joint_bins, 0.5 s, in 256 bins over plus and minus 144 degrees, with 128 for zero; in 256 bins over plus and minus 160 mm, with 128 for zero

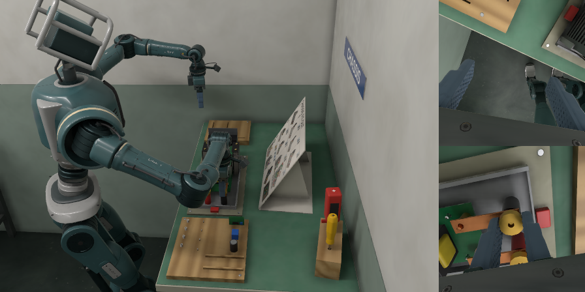R joints 60 34 -76 95 -114 88 83, 455 -140 54, 0 0 -100, -42 -91 0, 24. L joints 102 49 -105 84 -82 84 -160, 523 298 215, 0 0 -100, -24 -97 0, 84. Torso joints 449. Base. Camera 44 -1335 995, 28 81 -51, 94 -35 -4

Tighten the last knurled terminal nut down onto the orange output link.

123 126 135 127 124 132 180 0 128 128 128 128 128 128 128 195 128 128 128 128
